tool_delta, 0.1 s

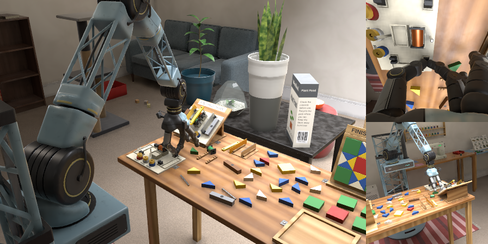R -47 713 1286, 0 100 1, 71 -1 71, 0, tips 0 -11 174, 30 106 171, 0 8 177, -30 101 173. Base. Camera 754, -1 41 91, 100 2 0

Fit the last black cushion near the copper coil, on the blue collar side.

R500499512500500500500t500505499i500497501m500492498r500499500 B500500500
